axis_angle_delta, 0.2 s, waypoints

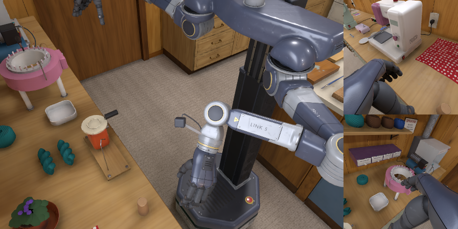R 444 -395 478, 35 13 -93, 52 -85 8, 96, tips 15 -12 123, 21 106 124, 4 106 125, -13 107 122, -28 104 102. L 478 248 235, 38 -25 -89, -47 -88 5, 72, tips 15 -3 125, 21 -89 125, 4 -91 125, -12 -89 122, -28 -91 108. Camera 720 556 925, -39 -58 -71, -83 56 0

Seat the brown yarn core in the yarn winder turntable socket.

right position: 0.0 0.0 0.1; rotation: -0.18 -0.97 0.18 0.1
left position: 1.8 -3.0 -3.6; rotation: -0.02 -0.91 -0.41 0.3; gripper: 6.4; thumb: 0.0 -0.4 0.0; index: 0.0 0.5 0.0; middle: 0.0 0.5 0.0; ring: 0.0 0.4 0.0; little: 0.0 0.4 0.1
